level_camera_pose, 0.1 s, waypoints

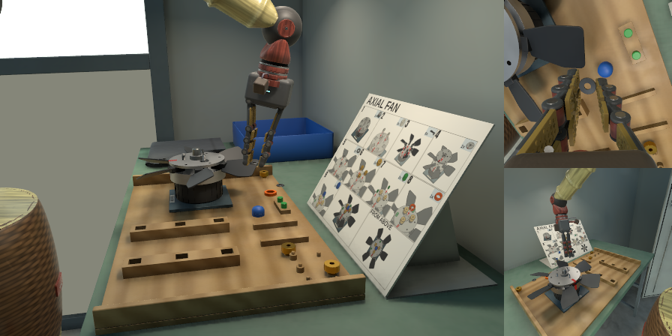R 1 242 936, -22 98 4, 95 22 -24, 20. Base. Camera 387, -1 28 96, 100 3 0
R500561484478598504595522476020 B500500500

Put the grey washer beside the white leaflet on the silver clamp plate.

R492556493478597508590523464018
